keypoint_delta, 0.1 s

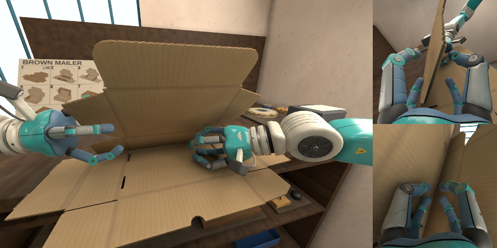R 26 175 292, -86 35 38, 5 -66 75, 25, tips 0 -19 123, 19 0 123, 0 19 123, -20 0 124. L -136 95 234, 98 -1 22, 21 -35 -91, 65, tips 0 39 123, 40 0 123, 0 -39 123, -39 0 123. Base. Head -5 21. Camera 204, 0 35 94, 100 0 0

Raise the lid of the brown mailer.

R501515499500503498502495507t500495501i500500500m500500500r480500503 L492478534497481516504515488i500500500m500502500r500500500 B500500500
